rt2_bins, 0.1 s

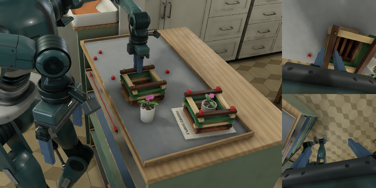R 367 -311 290, 0 0 -100, 0 -100 0, 110. L 336 302 102, 0 0 -100, 64 -77 0, 26. Base. Camera 651 -709 781, -22 76 -61, 95 31 5

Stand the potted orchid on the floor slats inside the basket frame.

0 128 128 128 128 128 128 0 128 128 131 128 128 128 195 128 128 128
